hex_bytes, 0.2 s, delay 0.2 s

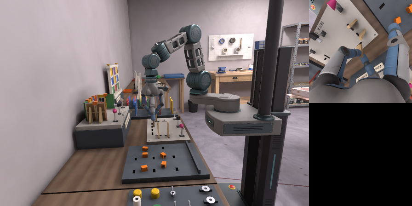R -20 273 887, 0 100 -1, -100 0 -2, 1, tips 0 -9 156, 101 0 155, 0 11 157, -103 0 154. Base. Camera 402, -1 24 97, 100 5 0

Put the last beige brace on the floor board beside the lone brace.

5DF74482580B8007DEFFF800800800800800800800800800800800800800800800
